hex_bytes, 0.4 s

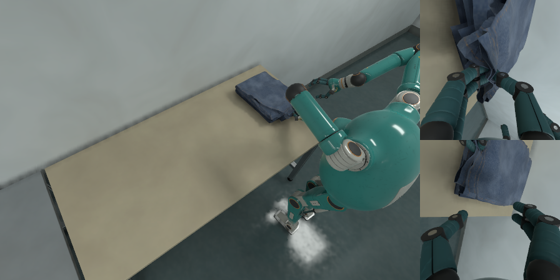R 662 1017 1054, -63 69 35, -60 -72 35, 80, tips 0 -49 145, 12 48 147, -12 48 147. L 548 1100 969, -28 54 79, -18 -84 51, 0, tips 0 8 146, 12 -8 147, -12 -7 147. Base. Camera 1195, 2 83 56, 100 -3 0

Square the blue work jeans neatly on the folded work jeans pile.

8008008008008008005CD80080080080080080080080080080283D7F88207C9809A43800AD28E880058C8A180058F896800800800
